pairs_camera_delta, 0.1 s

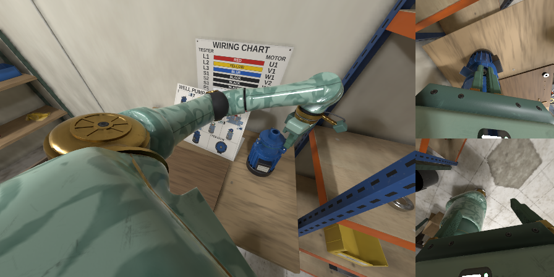R 329 570 300, 0 70 71, 47 63 -62, 110. L 301 20 513, 0 70 71, -82 41 -40, 9. Base. Head 55 46. Camera 599, 0 -69 -72

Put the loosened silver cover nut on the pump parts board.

R: position x=+0 y=+0 z=+0 | L: position x=+1 y=-1 z=+2 rotation rx=+0.0 ry=-18.7 rz=-18.9 grip=-9 | base forward=+0 left=+0 turn_left=+0.0
